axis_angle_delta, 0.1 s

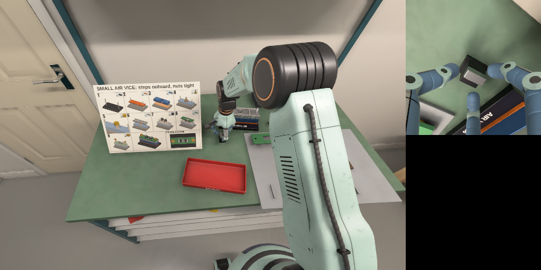R 552 66 42, -2 0 -100, 100 2 -2, 41, tips 0 -28 147, 24 14 147, -25 14 147. Base. Head -5 52. Camera 44 203 700, 61 -5 -79, -9 -100 0

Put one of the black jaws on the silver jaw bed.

position: 0.0 0.0 -1.0; rotation: 0.12 -0.99 0.01 0.2; gripper: 3.1; thumb: 0.0 0.6 0.0; index: -0.4 -0.2 0.0; middle: 0.5 -0.3 0.0
base: 0.0 0.0 0.0
